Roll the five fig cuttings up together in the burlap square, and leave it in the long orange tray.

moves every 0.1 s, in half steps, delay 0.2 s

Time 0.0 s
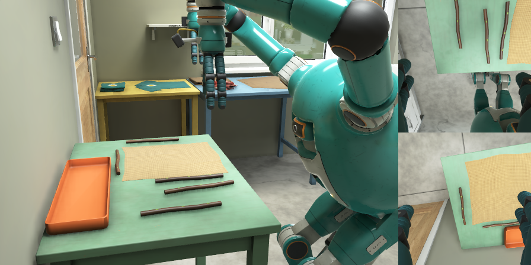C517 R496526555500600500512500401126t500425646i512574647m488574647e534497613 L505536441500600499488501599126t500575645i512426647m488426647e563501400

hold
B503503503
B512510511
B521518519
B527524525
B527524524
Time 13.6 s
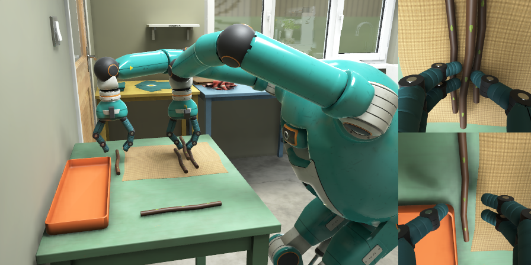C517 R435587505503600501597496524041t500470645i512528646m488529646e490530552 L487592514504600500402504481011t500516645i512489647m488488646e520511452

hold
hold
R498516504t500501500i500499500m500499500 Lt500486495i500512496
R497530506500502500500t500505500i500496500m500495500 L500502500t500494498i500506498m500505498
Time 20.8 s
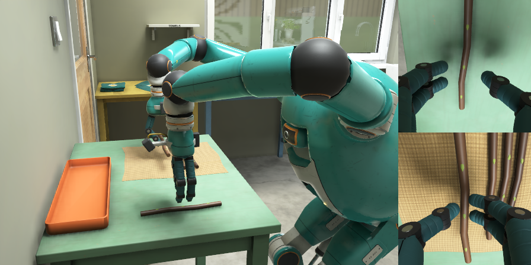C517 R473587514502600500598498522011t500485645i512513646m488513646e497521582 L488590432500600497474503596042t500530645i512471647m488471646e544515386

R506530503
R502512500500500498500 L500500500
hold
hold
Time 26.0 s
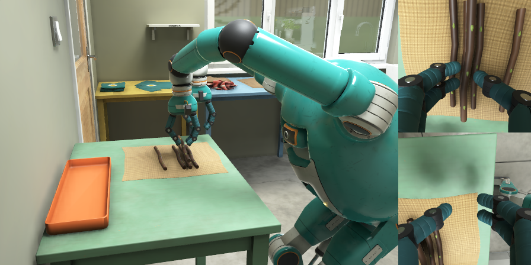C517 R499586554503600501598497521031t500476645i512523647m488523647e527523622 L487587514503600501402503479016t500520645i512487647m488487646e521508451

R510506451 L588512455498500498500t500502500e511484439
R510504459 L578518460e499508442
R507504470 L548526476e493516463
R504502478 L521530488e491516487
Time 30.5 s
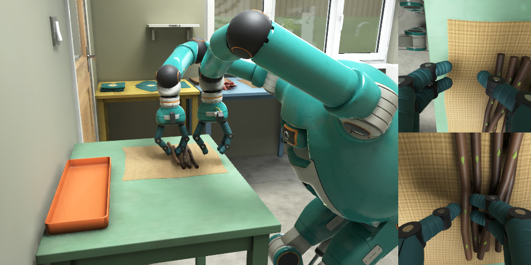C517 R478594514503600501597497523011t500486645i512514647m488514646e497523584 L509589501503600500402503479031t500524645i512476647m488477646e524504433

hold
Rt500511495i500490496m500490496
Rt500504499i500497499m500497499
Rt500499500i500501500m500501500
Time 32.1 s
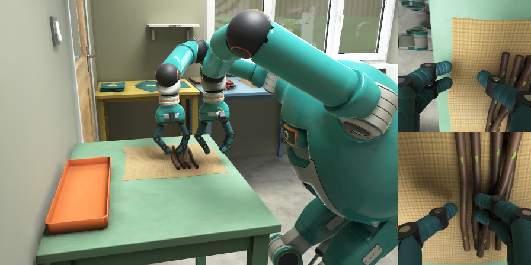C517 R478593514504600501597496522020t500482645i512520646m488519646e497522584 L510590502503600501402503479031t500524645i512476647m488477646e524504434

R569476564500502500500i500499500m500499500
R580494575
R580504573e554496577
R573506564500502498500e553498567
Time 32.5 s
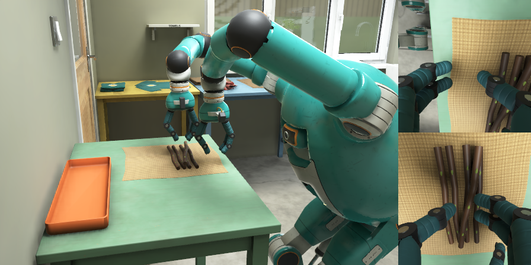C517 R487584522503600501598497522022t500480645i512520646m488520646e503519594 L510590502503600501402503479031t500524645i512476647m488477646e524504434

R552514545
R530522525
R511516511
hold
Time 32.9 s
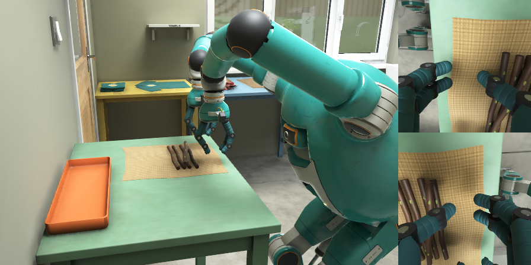C517 R501585535503600500598497521022t500480645i512519646m488519646e513519609 L510590502503600501402503479031t500525645i512476647m488477646e524504434

hold
hold
R496522498t500495500i500504500m500505500 L494522499
R492544497 L488544499
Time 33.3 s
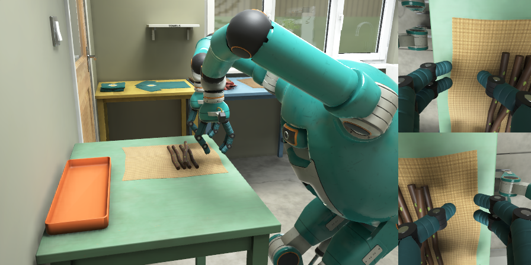C517 R503588538503600501598497521022t500480645i512519646m488519646e514520610 L510590502503600501402503479031t500524645i512476647m488477646e524504434

R494552499 L490552497e487520511
R496544500 L494544497
R500526500 L500526500
hold
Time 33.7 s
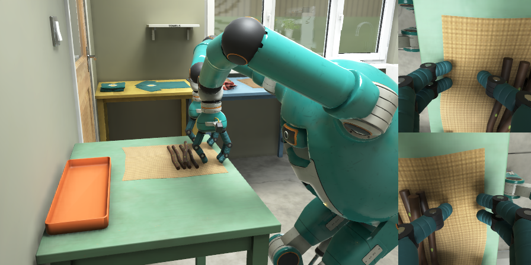C517 R502596537504600501598496521030t500476645i512523646m488523646e512522609 L508598502504600500402504479031t500524645i512476647m488477646e522507435

hold
Rt500499501
Rt500502501i500496500m500496500 Lt500498501i500504500m500503500
Rt500503501i500495500m500495500 L502508500t500497501m500504500
L502506500i500505500
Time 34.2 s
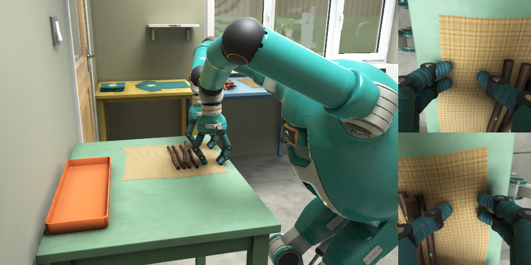C517 R502598537502600501598497521030t500476645i512523646m488523646e511523609 L508599502502600500402502479030t500524644i512477646m488477646e522507436

Rt500504500i500495500m500495500 Lt500497500i500505500m500504500
Rt500505500i500495500m500495500 Lt500496500i500505500m500504500
Ri500495500m500495500 Li500505500m500504500
Rt500504500i500495500m500495500 Li500505500m500504500
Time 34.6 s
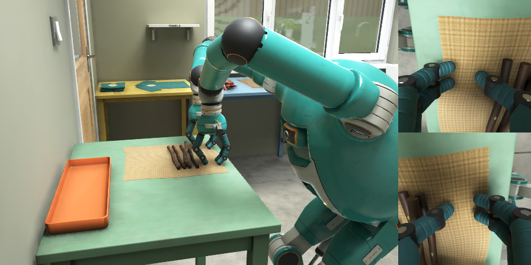C517 R502597537502600501598498521024t500478645i512519646m488519646e511523609 L508599502502600501402502479024t500521645i512481646m488480646e522507436

Rt500504500i500495500m500495500 Lt500497501i500505500m500504500
Ri500495500m500495500 Lt500497501i500505500m500504500
Rt500503501i500495500m500495500 Lt500497501i500505500m500504500
Rt500503501i500495500m500495500 Lt500496500i500505500m500504500
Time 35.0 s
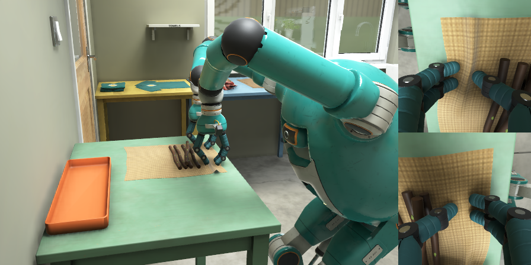C517 R502598537502600501598498521013t500483645i512513647m488513647e511523609 L508599502502600501402503479015t500518645i512487646m488485646e522507436

Rt500503501i500495500m500495500 Lt500496500i500505500m500504500
Rt500504500i500495500m500495500 Li500505500m500504500
Rt500504500i500495500m500495500 Lt500497501i500505500m500504500
Rt500504500i500495500m500495500 Lt500497501i500504500m500504500
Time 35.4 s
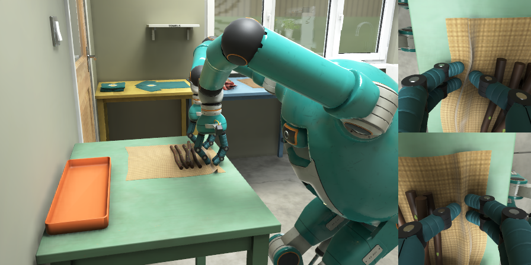C517 R502598537502600501598497521003t500487645i512507647m488508647e511523609 L508599502503600501402503479006t500513645i512492646m488490646e522507436

Rt500499500i500495500m500494500 Lt500497501i500505500m500504500
R500504502t500505498i500496498m500495498 L500504498t500496500m500504500
R498494502t500511496i500492496m500492496 L500494498t500501500m500505500
R494482499t500515494i500490495m500490495 L496482498m500505500
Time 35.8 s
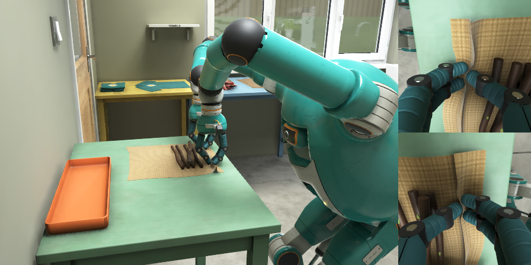C517 R502597537503600501598497521000t500489646i512504647m488505647e511523609 L508599502503600501402503479000t500511645i512496647m488493646e522507436

R494470499m500491495 L494468499t500496498i500504498m500502499
R496466500i500490495 L496466498t500490496i500507497m500505497
R496478500t500513494 L498480498t500485494i500510495m500508495
L498494498t500484493i500511494m500509495
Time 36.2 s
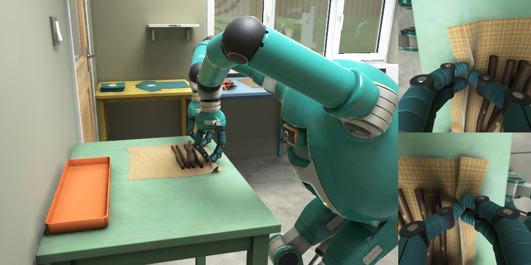C517 R501594537503600501598497521000t500490645i512502647m488502646e512522609 L508595502503600501402503479000t500512646i512498647m488497647e522506435

hold
hold
hold
hold
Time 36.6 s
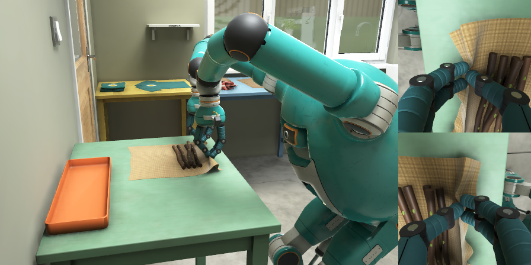C517 R501591537503600501598497521000t500490645i512502647m488502646e512521609 L507592502503600501402503479000t500510646i512497647m488497646e523505434

hold
hold
hold
hold
R486486499 L488484497
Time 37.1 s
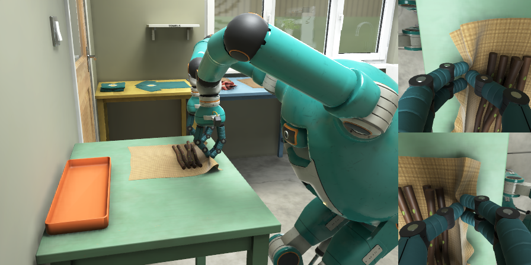C517 R501591537503600501598497521000t500490645i512502647m488502646e512521609 L507592502503600501402503479000t500510646i512497647m488497646e523505434

R470472495 L472470494
R455474492 L455472490
R445484489e486492479 L445484487
R439496489 L439496487
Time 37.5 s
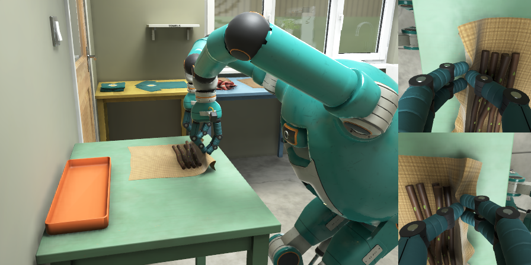C517 R497587536503600501598497521000t500490645i512502647m488502646e512520608 L503588501503600501402503479000t500510646i512497647m488497646e523505433

R437504489 L437504487
R437510489 L437510487
R437514489 L439514485
R439516491 L441514487
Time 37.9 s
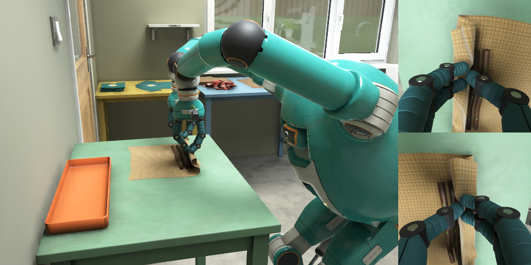C517 R485586533504600501598496521000t500490645i512502647m488502646e508520603 L492587499504600501402504479000t500510645i512497647m488497646e521508433

R445518491 L445516487
R455522492 L455522490
R466526495e486506479 L467526491
R478530498 L478530494
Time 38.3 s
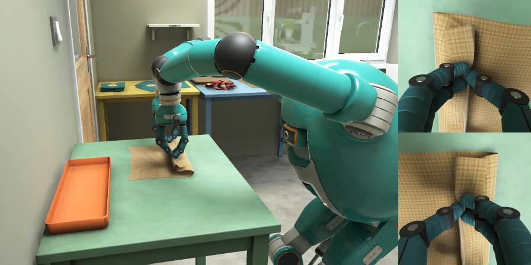C517 R473589531504600501598496521000t500490645i512502647m488502646e503523597 L480590496504600501402504479000t500510645i512497647m488497646e518514435

R488530499 L486530495
R494522501 L492520497
hold
R500508502 L500508498
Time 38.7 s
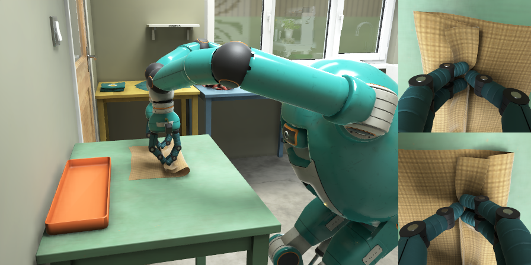C517 R468594529504600500598496521000t500490645i512502647m488502646e501524594 L475596495504600501402504479000t500510645i512497647m488497646e517519437

hold
hold
R490504501 L488504497t500487494i500511495m500508496
R478498498t500506496i500498497m500499498 L478498494t500493496i500504497m500502498
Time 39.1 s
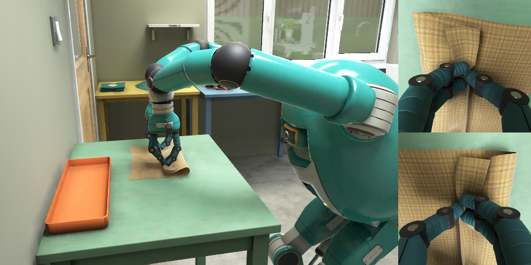C517 R467595529504600501598496521000t500490645i512502647m488502646e500525594 L474596495504600501402504479000t500510645i512497647m488497646e517519437

R468484497t500494499i500511499m500512500 L466482493t500505499i500490499m500489500
R460472495500502500500t500486500i500520500m500520501 L458468492500502502500t500514500i500482500m500481501
R447466491t500484501i500521501m500521501 L445464489t500516501i500479500m500480501
R439470489500502502500t500489501i500514501 L435472490500504500500i500485501m500486501
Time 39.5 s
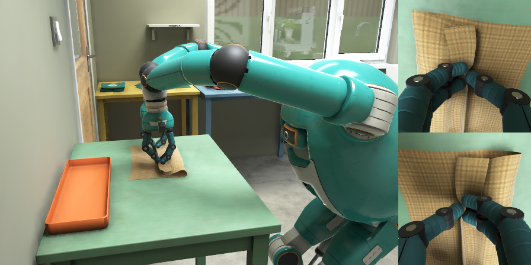C517 R462593529504600501598496521000t500489644i512506645m488506645e499525592 L469594493504600500402504479000t500511644i512494646m488493645e516520438

R443486489m500507500 L439488491500502500500t500505500i500493500m500494500
R455500492m500502500 L455498492
R476502496 L474502496
R492500497
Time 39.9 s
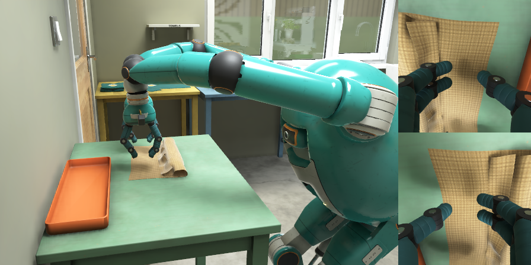C517 R450588526504600500598496519031t500475645i512523647m488524646e496525585 L456589491504600500402504481031t500525645i512476647m488476647e515524446

hold
hold
R506522501 L504522500
R510544503 L508544501
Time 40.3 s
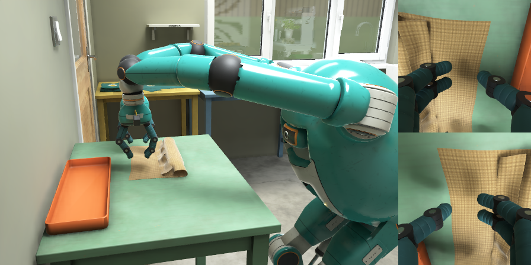C517 R448588526503600500598497519031t500475645i512524647m488524646e495526582 L455589491504600500402504481031t500525645i512476647m488476647e514526449

R508552503 L506552501
R504544502 L502544500
R502526500e496504496 L502526500
R502512500
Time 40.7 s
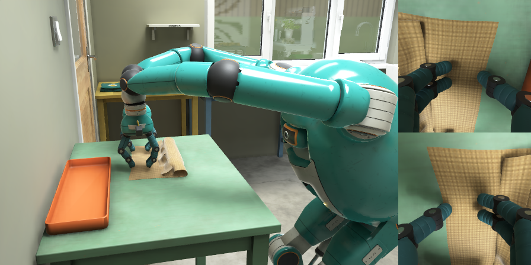C517 R450596526503600500598497519031t500475645i512524647m488524646e495528584 L456598491503600500402503481031t500525645i512476647m488476647e514529447

hold
Rt500499501
Ri500499500m500499500 Lt500500501
R502510500502500496500t500503500i500496499m500497499 Lt500497501i500504500m500504500
R502508500t500507498i500493498m500493498 Lt500496501i500505500m500505500
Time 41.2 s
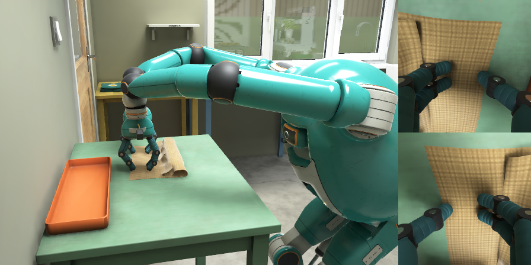C517 R450597526502600500598498519031t500476645i512524647m488524646e495528584 L456599491503600500402503481031t500525645i512476647m488476647e514530447

R502506500t500512496i500490497m500490497 Lt500495500i500505500
Ri500492498 Lt500495500i500505500m500505500
Rt500497503i500501502m500501502 Lt500495500i500505500m500505500
Rt500497504i500500503m500501503 Lt500495500i500505500m500505500
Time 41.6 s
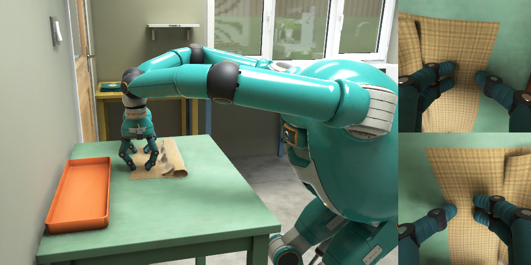C517 R450598526503600501598497519015t500484642i512516644m488517644e495529583 L455599491502600500402502481023t500521645i512481647m488481647e514530446

Rt500497504m500500503 Lt500495500i500505500m500505500
Rt500500502i500497501m500497501 Lt500496500i500505500m500505500
Rt500502501i500495500m500495500 Lt500496500i500505500m500505500
Rt500503501i500494500m500495500 Lt500496500i500505500m500505500
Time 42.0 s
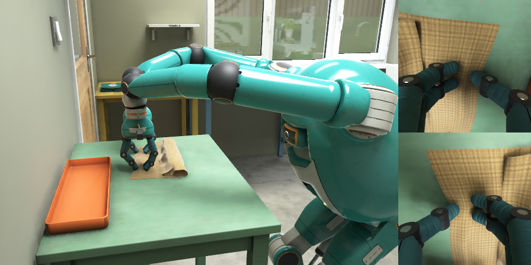C517 R450597526503600501598497519014t500485644i512516647m488516647e495528583 L456599491503600500402503481012t500515645i512486647m488486647e514530447

Ri500494500m500495500 Lt500496501i500505500m500505500
Rt500503501i500494500m500495500 Lt500497501i500505500m500505500
R500506502t500503501i500494500m500495500 Lt500496501i500505500m500505500
Rt500504501i500494500m500495500 Lt500495500i500506500m500505500
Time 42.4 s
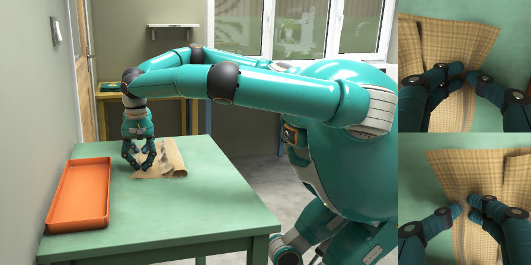C517 R450597526503600501598497519005t500488645i512510647m488511647e495528583 L456599491503600500402503481002t500510645i512491647m488491647e514530447

Rt500504501i500494500m500495500 Lt500495500i500506500m500506500
Rt500504500i500494499m500494499 Lt500499499i500504499m500504499
R502504502t500501500i500495499m500494499 Lt500492497i500507497m500506497
R502494502t500504498i500496498m500497498 L502496500t500487494i500511495m500510495
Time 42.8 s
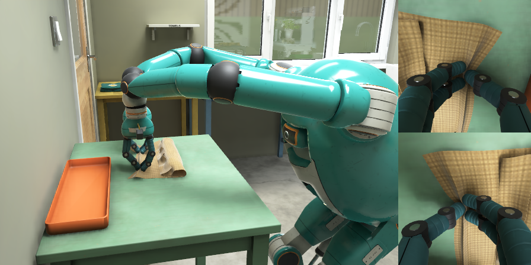C517 R450597526503600501598497519000t500492646i512505648m488507647e495528583 L456599491503600500402503481000t500509647i512494648m488494648e514530447

R504482502t500509496i500492496m500493497 L504482500t500483492i500513493m500512494
R506468501t500514493i500489494m500490495 L506470501i500513494
R506466503t500515493i500488494m500489495 L506466499e506474499
R502480502 L504478498t500485493
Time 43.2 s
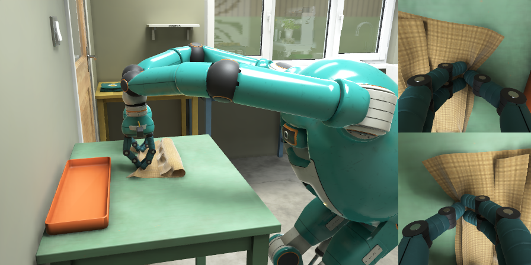C517 R450594526504600501598496519000t500492646i512503647m488505647e495528583 L456596491503600500402503481000t500508646i512495647m488496647e514529446

R500494502
hold
hold
hold
